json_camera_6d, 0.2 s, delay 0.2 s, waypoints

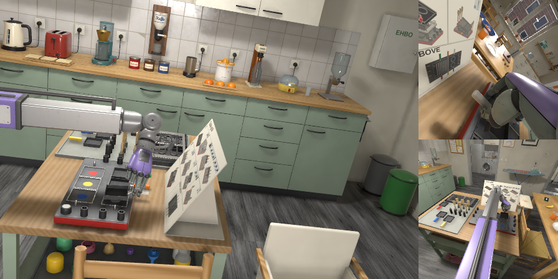R -238 169 1304, -36 89 29, 14 36 -92, 10, tips 14 34 122, 23 60 122, 7 60 122, -8 29 64, -17 31 56. Base. Camera 1580, 17 -92 -34
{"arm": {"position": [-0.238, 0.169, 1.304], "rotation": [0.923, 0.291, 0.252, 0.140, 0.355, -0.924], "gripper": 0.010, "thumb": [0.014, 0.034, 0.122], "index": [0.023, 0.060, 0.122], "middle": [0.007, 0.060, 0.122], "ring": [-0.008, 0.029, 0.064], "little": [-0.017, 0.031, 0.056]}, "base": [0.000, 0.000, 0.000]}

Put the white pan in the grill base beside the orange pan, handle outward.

{"arm": {"position": [-0.240, 0.176, 1.307], "rotation": [0.922, 0.293, 0.254, 0.141, 0.356, -0.924], "gripper": 0.000, "thumb": [0.017, 0.059, 0.110], "index": [0.021, 0.049, 0.119], "middle": [0.005, 0.045, 0.115], "ring": [-0.008, 0.028, 0.063], "little": [-0.016, 0.031, 0.058]}, "base": [0.000, 0.000, 0.000]}
